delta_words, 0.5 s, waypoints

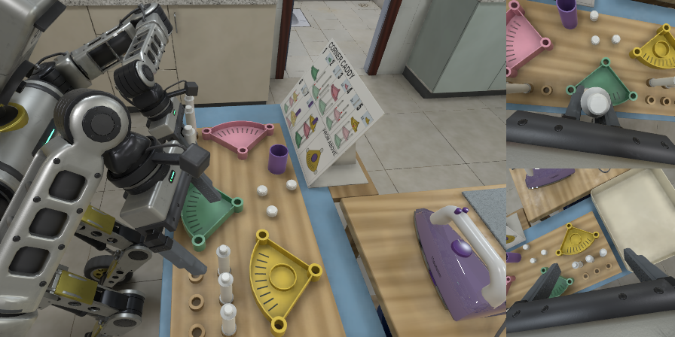R -53 391 257, 50 87 -4, -9 0 -100, 110. L -128 534 576, 45 89 2, 3 0 -100, 24. Camera 726, 3 72 69, 100 -4 0

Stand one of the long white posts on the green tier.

R right 0 L right 20 down 19 near 130 cw 23 close 10
